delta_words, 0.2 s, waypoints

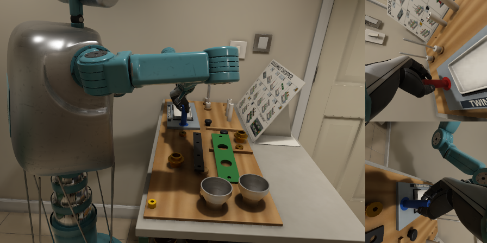R 34 437 1108, 37 88 32, -65 0 76, 17, tips 15 30 124, 21 62 126, 4 61 125. L 27 437 1353, -17 89 41, -92 1 -40, 15, tips 17 -31 124, 23 -60 125, 4 -62 126. Base. Camera 532, 3 41 91, 100 -7 0

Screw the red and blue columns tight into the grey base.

R right 0 tipaway 0 close 15t503526491i499479492m501493497 L away 3 tipaway 0 close 15t493477491i498513495m501511495 B500500500
